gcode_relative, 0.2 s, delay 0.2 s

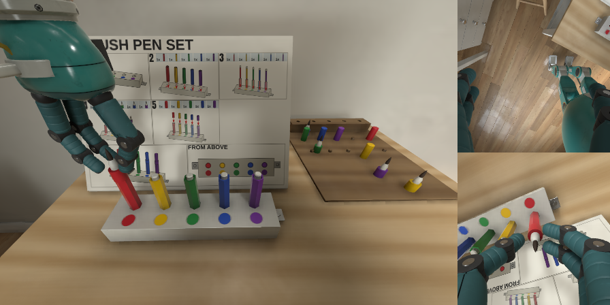R 409 35 135, 0 0 -100, 67 74 0, 20, tips 0 -19 146, 12 18 147, -12 18 147. L 313 358 418, 0 -1 -100, 1 -100 1, 126, tips 0 75 145, 12 -74 147, -12 -74 147. Base. Head -24 37. Camera 188 -36 277, 73 -33 -60, -41 -91 0

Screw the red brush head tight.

T1 G91 G1 X0.6 Y0.1 Z0.4 A0.3 B0.4 C23.2 S20.6
